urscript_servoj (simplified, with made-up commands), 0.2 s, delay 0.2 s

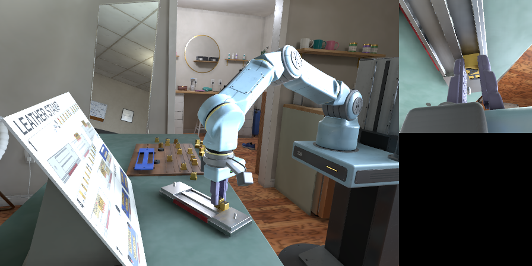R joints -18 68 23 55 -45 73 80, 665 312 39, -1 -1 -100, -87 -49 1, 15. Torso joints 525. Base. Camera 843 826 312, -24 -95 -21, -97 24 4
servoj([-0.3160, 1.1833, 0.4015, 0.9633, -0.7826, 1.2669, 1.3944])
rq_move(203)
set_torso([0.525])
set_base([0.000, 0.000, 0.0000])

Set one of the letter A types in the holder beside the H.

servoj([-0.3225, 1.1919, 0.4000, 0.9584, -0.7818, 1.2606, 1.4004])
rq_move(255)
